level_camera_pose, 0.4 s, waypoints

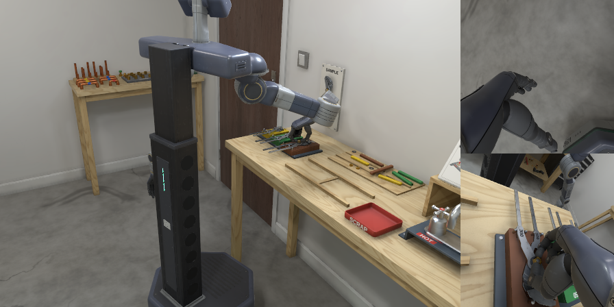R 316 718 1716, -4 100 0, -100 -4 5, 2, tips 18 34 106, 20 58 108, 6 44 68, -10 40 61, -21 40 55. L -377 1116 1925, 26 88 -40, 49 -48 -73, 96, tips 15 12 123, 21 -106 124, 4 -106 125, -13 -107 122, -28 -104 102. Base. Camera 1612, 0 41 91, 100 0 0
R579680679496600500400496505002t500500500i500500500m500500500r500500500l500500500 L406779731526588460549452427096t500500500i500500500m500500500r500500500l500500500 B500500500

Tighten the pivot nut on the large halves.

R580680679497600503441496580000t501507497i501492496m500500496r500501496l500501497
